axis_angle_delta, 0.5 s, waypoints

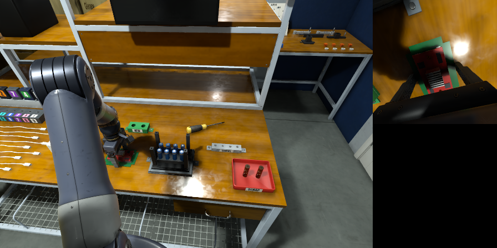R 499 185 13, -1 0 -100, -100 -1 1, 92. Base. Camera -9 -187 710, 72 11 -68, 13 -99 -3

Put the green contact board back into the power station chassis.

position: 0.0 -0.2 1.6; gripper: 8.2
base: 0.0 0.0 0.0
